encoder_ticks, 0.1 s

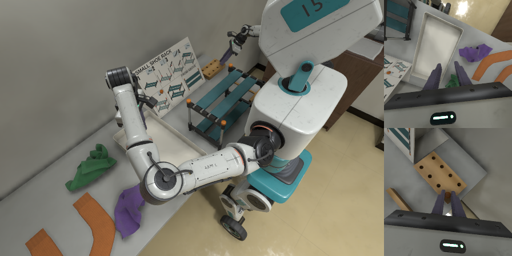R joints 87 53 -115 50 -46 49 121, 629 -443 49, 39 31 -87, 63 -78 0, 19. L joints 135 66 -115 95 -71 105 58, 421 396 319, 0 0 -100, -50 87 -1, 42. Torso joints 371. Base. Camera -21 598 960, 39 -43 -81, -76 -65 -2
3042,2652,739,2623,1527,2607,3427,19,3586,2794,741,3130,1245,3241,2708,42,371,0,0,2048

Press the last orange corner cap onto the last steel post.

3089,2672,730,2658,1503,2630,3453,0,3586,2794,741,3131,1245,3242,2708,42,371,0,0,2048
